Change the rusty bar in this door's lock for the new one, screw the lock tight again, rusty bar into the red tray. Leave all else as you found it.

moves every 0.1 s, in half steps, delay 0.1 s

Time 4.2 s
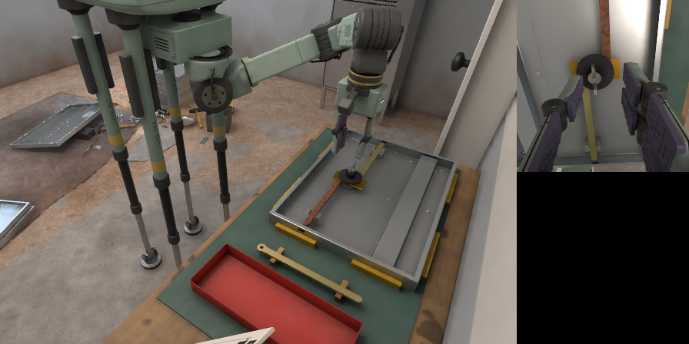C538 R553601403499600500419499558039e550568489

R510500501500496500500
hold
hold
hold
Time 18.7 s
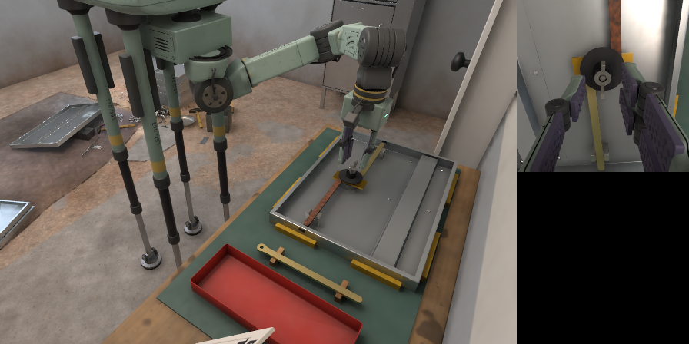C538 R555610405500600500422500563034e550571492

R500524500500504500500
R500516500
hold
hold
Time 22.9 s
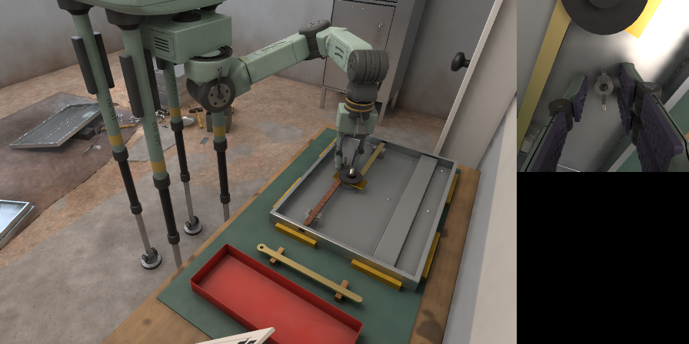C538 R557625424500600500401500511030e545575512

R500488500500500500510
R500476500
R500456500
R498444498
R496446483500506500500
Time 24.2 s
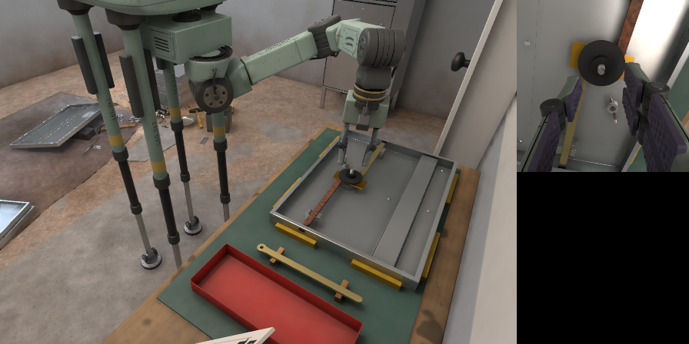C538 R555610405500600500406500534040e549568493

hold
hold
hold
R500508500
R500518500
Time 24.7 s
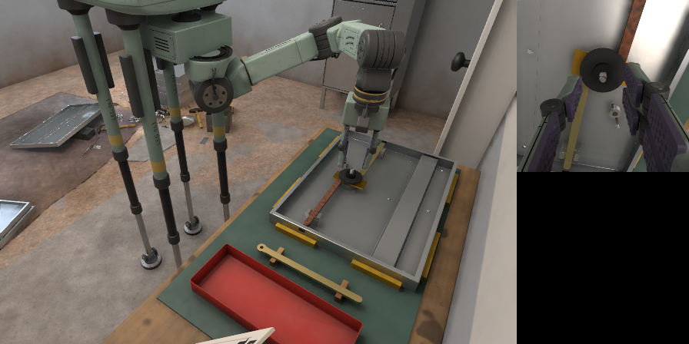C538 R555610405500600500406500535040e550569493

R500530500
R500534500
R500530500
R500518500
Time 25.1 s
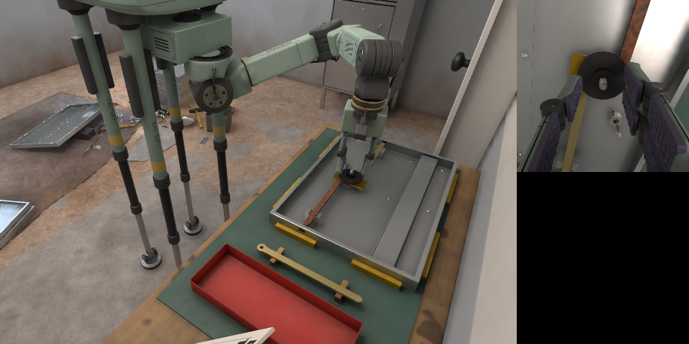C538 R555616405500600500406500535040e550571494

R500508500
hold
hold
R500500500500500498460
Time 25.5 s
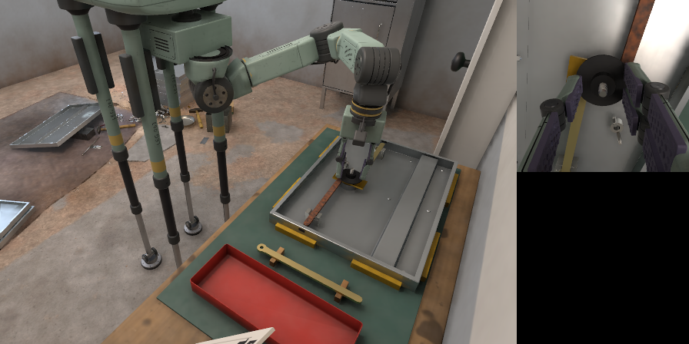C538 R555618405500600500406500535040e550572494

hold
hold
hold
hold
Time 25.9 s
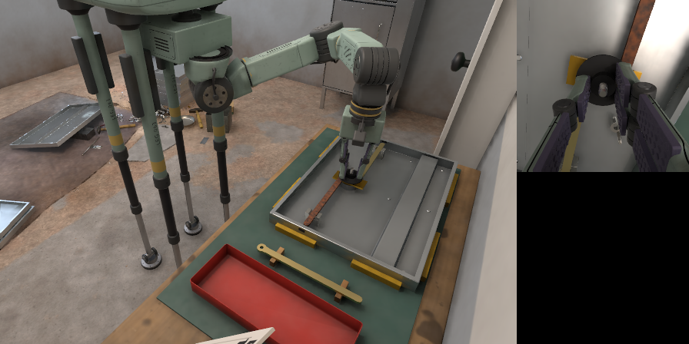C538 R555618405501600500406501535022e550572494

hold
hold
hold
hold
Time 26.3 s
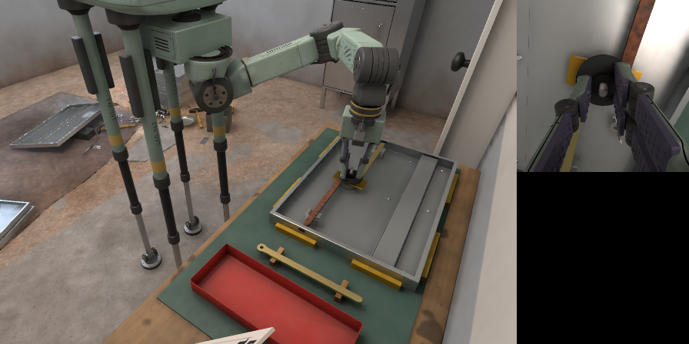C538 R555618405501600500406501535022e550572494

hold
R500488500
R500476500
R500462500
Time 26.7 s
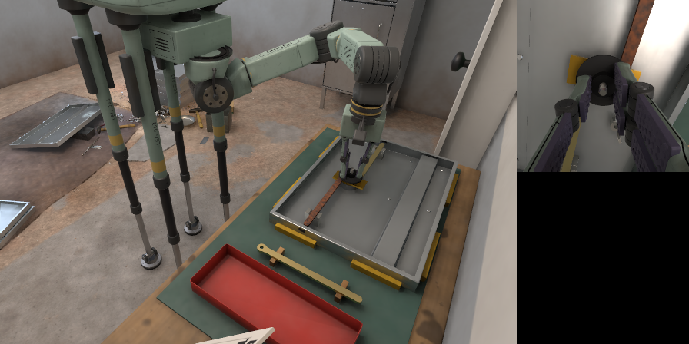C538 R555616405501600500406501535021e550571494

R501454496
R498458482
R497468461
R494482435
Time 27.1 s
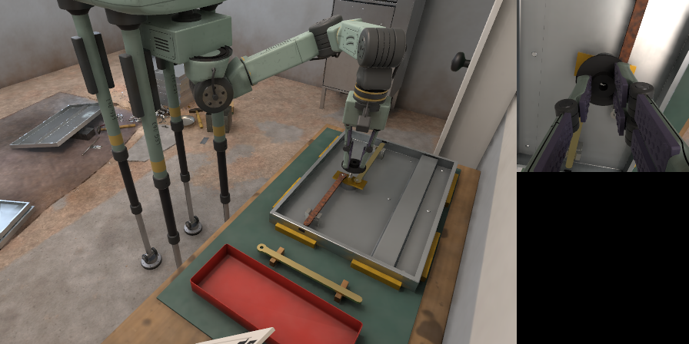C538 R555607401500600500406500535021e550567489

R494498423
R494516427500502500500
R495532443
R498548469
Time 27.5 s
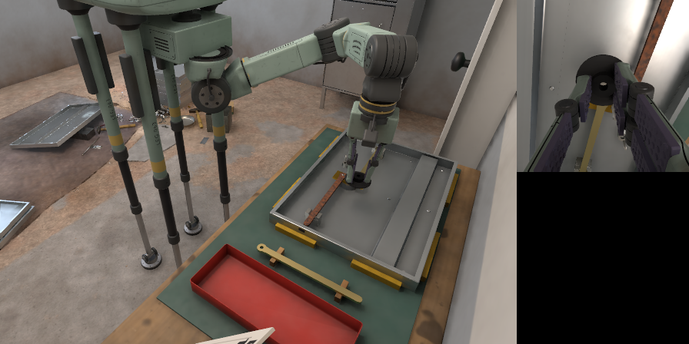C538 R554610387500600501406500535021e551567475

R500556488
R500556498
R500550500
R500536502
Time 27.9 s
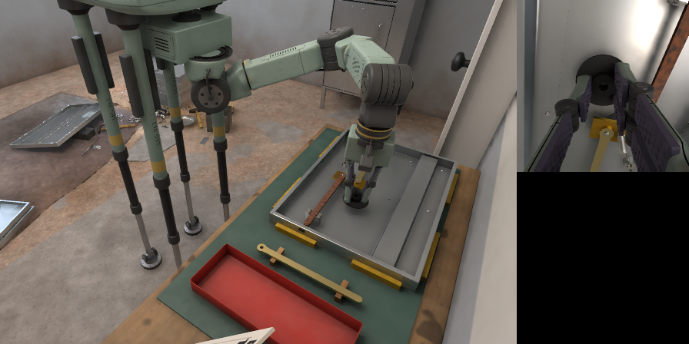C538 R554621385500600500406500535021e553572475

R500522500500500500511
R500510500
R500504500
hold
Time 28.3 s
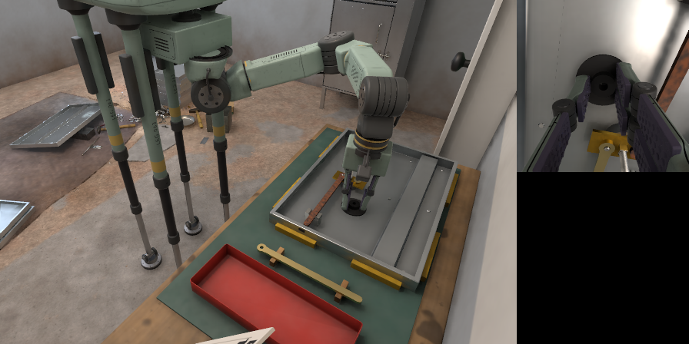C538 R554624385500600500406500535028e553573475

hold
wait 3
R500488500500500500497
R498476500
R496466501
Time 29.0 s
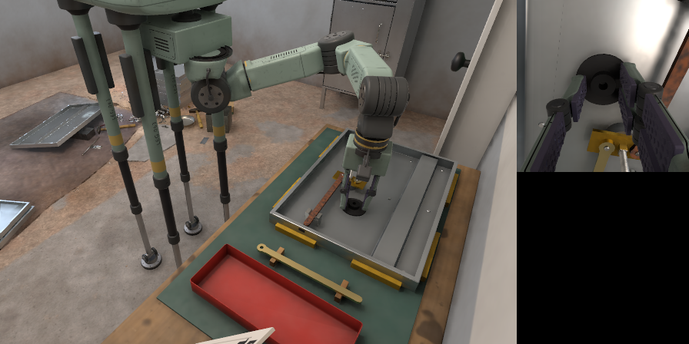C538 R554623385500600500406500535032e553573475

R488464502500504500500
R467468506500516500500
R446478511500526500500e499498506
R440490512500528500500
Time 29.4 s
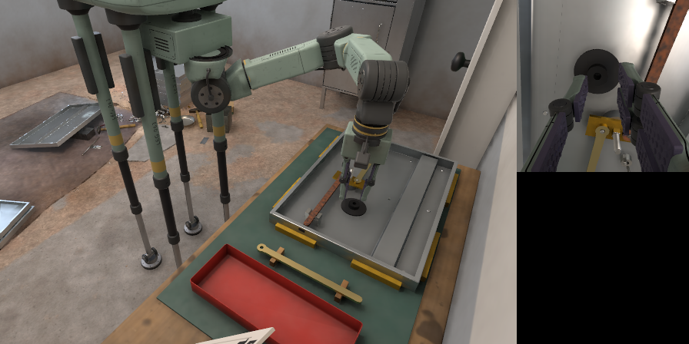C538 R551617386500600500408500539030e552570475

R446498511500524502500
R460500509500518502500
R475500505500512500500
R490500503
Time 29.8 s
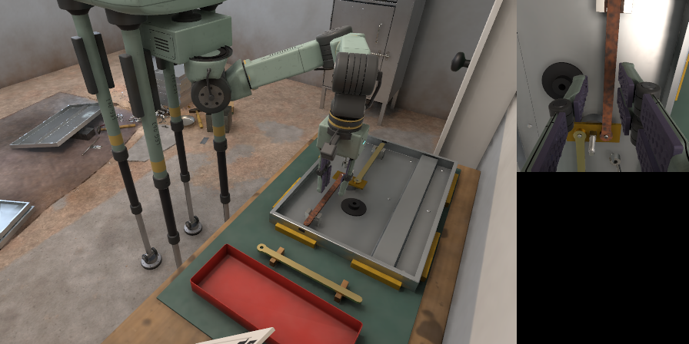C538 R539615388500600500417500555030e552570476

R496500499
hold
hold
R500508500
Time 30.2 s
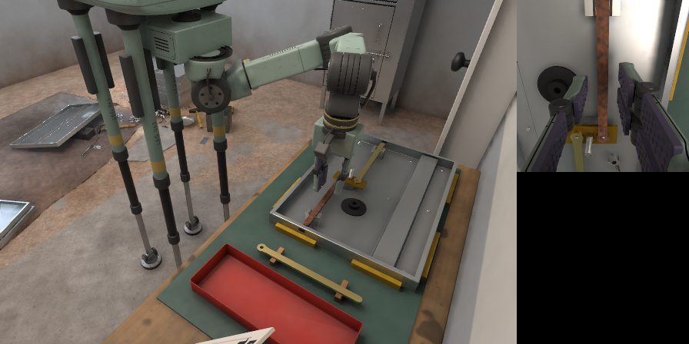C538 R538615388500600500417501556030e552570476

R500514502
R502522502
R502524502
R502522500
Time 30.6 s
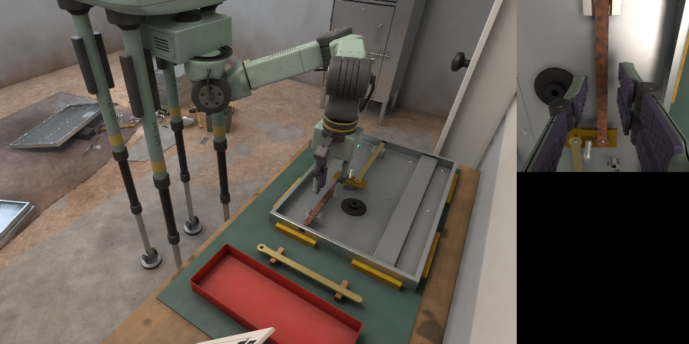C538 R538618388500600500417500556030e553571477

R502516500
hold
hold
hold
